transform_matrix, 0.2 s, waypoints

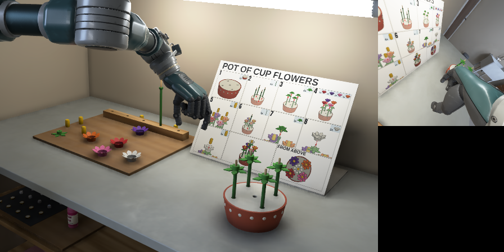R 364 -598 152, 2 -2 -100, -13 -99 2, 37, tips 15 11 124, 15 83 125, 6 44 74, -10 40 66, -22 38 59. Base. Camera -698 -898 543, 90 26 -34, 29 -96 3
matrix: 0.991 -0.130 0.015 0.364 -0.129 -0.991 -0.017 -0.598 0.017 0.015 -1.000 0.152; gripper: 0.037; thumb: 0.015 0.011 0.124; index: 0.015 0.083 0.125; middle: 0.006 0.044 0.074; ring: -0.010 0.040 0.066; little: -0.022 0.038 0.059
base: 0.000 0.000 0.000

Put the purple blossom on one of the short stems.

matrix: 0.997 -0.078 0.015 0.400 -0.077 -0.997 -0.016 -0.558 0.016 0.014 -1.000 0.140; gripper: 0.038; thumb: 0.015 0.010 0.124; index: 0.015 0.084 0.125; middle: 0.006 0.044 0.075; ring: -0.010 0.040 0.067; little: -0.021 0.038 0.059
